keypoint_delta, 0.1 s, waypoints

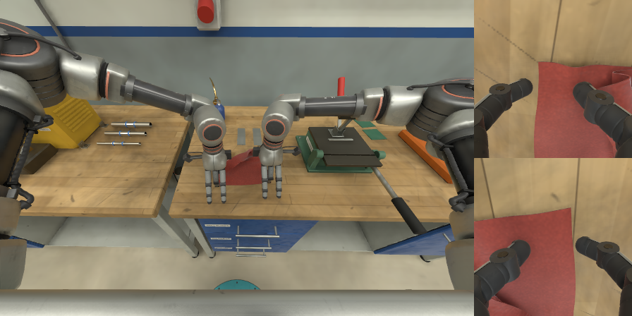R 108 479 357, 0 100 0, 6 0 -100, 39, tips 0 -29 145, 23 102 129, 0 28 146, -23 102 129. L -72 483 341, 0 100 0, -6 0 100, 35, tips 0 27 145, 23 -103 129, 0 -26 147, -23 -102 129. Base. Head 0 48. Camera 521, 0 74 67, 100 0 0

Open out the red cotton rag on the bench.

R504522501499500505499500496t500499500i500500500m500500500r500500500 L501519502499501504500500495t500500500i500500500m500500500r500500500 B500500500 E496500
